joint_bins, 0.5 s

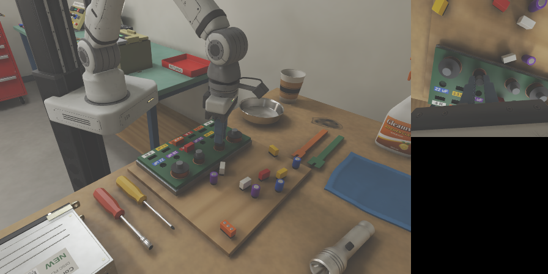R joints 19 30 99 0 51 -20, 572 -176 73, 0 0 -100, 2 -100 0, 14. Torso joints 500. Camera 743 -713 443, -30 77 -55, 92 38 2

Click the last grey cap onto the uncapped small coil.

128 134 129 128 121 128 0 128
